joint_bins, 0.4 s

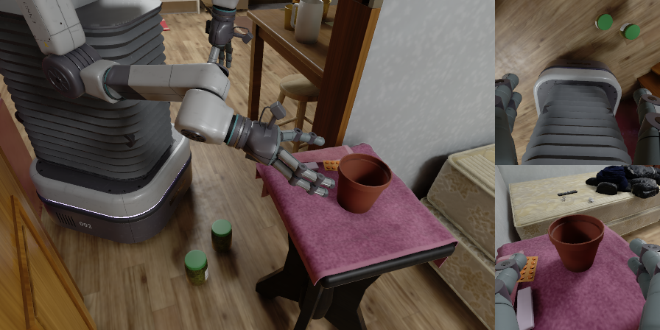R joints 19 -7 11 108 30 -39 53, 726 -318 629, 94 17 -31, 18 -98 0, 119, tips 0 -69 146, 12 67 147, -12 68 147. L joints 47 20 -66 125 43 -115 173, 404 12 614, -13 0 -99, 0 -100 0, 126, tips 0 75 145, 12 -74 147, -12 -74 147. Torso joints 85. Camera 706 -813 1012, -18 74 -64, 96 27 5

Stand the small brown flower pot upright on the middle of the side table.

done
